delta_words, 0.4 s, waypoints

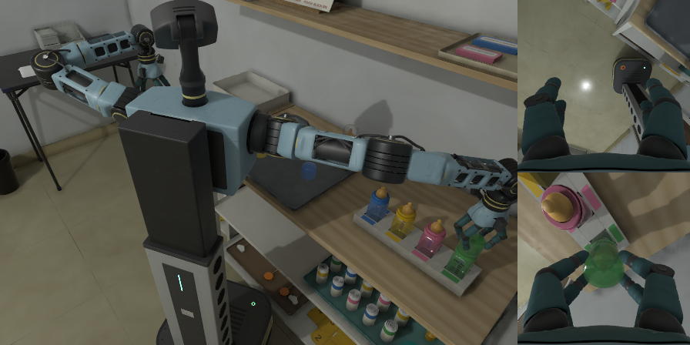R 579 731 626, 0 100 1, 100 0 3, 37, tips 19 -26 130, 19 27 131, -19 27 131, -19 -28 130. L -392 603 1219, 0 100 0, 94 0 -34, 112, tips 19 66 131, 19 -66 131, -19 -66 131, -19 66 131. Base. Camera 893, 0 62 78, 100 0 0

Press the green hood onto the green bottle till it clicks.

R down 12 away 1 tipaway 0 close 15t499524492i501462482m501462482r501538482 L left 1 B500500500
